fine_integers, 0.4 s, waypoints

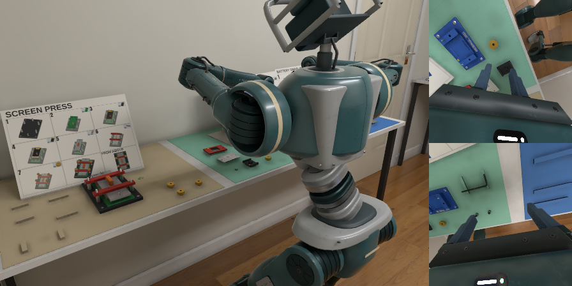R 417 -418 140, -1 1 -100, 0 -100 -1, 110. L 359 -100 106, 0 1 -100, -74 68 1, 39. Base. Camera -516 714 564, 77 -52 -37, -57 -82 -2
41713,-41790,13961,-31365,-14,136,11000,35942,-9958,10605,-12636,28740,125,3890,0,0,0

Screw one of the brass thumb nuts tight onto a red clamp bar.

41706,-41802,13945,-31354,-13,136,11000,35322,-14164,7341,-11816,29083,21,3890,4,-20,-1
